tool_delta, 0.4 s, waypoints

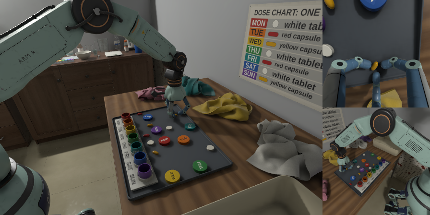R 40 432 711, 0 100 0, 43 0 90, 25, tips 0 -21 132, 17 10 132, -17 10 132. Camera 1220, -3 48 88, 100 6 0

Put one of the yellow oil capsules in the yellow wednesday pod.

R500500501500500500493t500506500i496497500m504497500
